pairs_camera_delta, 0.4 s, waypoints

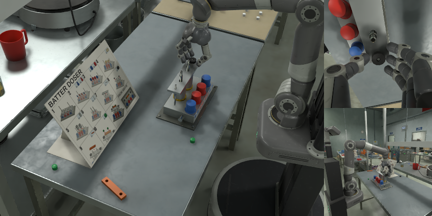R 133 -210 1723, -9 69 72, -77 -50 39, 37, tips 0 -31 175, 30 27 177, 0 29 178, -30 27 177. Base. Camera 2017, 3 -72 -69

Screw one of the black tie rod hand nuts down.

position x=-14 y=-9 z=+8 rotation rx=-1.5 ry=+0.9 rz=-1.1 grip=-1 thumb thumb_x=+0 thumb_y=+0 thumb_z=+0 index index_x=+0 index_y=+2 index_z=+0 middle middle_x=+0 middle_y=-1 middle_z=+0 ring ring_x=+0 ring_y=+1 ring_z=+0
